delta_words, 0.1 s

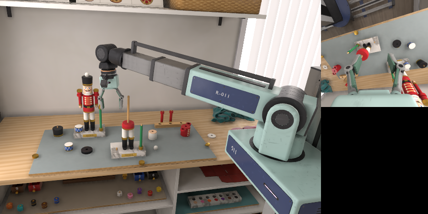R -186 440 1034, 8 99 -9, -100 8 -1, 69. Base. Camera 705, 2 38 92, 100 -6 0

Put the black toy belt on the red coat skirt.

R left 45 down 56 away 3 tipnear 6 ccw 14 tipright 2
